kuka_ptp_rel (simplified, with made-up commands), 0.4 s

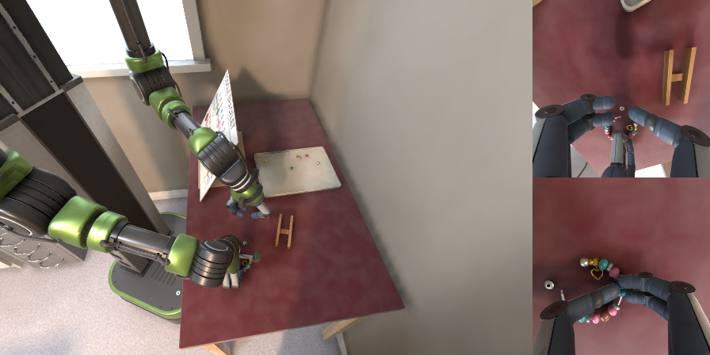R joints -9 4 73 39 -78 71, 478 -96 6, 15 -1 -99, 28 -96 5, 2, tips 0 -10 129, 12 6 128, -12 11 131. L joints -30 -5 96 -22 -57 -144, 456 47 86, 0 0 -100, 100 -1 0, 16, tips 0 18 130, 12 -16 130, -12 -16 130. Torso joints 755. Base. Camera 625 -303 732, -20 61 -77, 94 35 2

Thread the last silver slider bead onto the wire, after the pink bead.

R: PTP_REL {A1 -0.17, A2 2.65, A3 -3.74, A4 -0.59, A5 -1.87, A6 1.84}
R: GRIP(0.0)
R: SET_index({index_x 0.0, index_y 0.9, index_z 0.7})
L: GRIP(15.9)
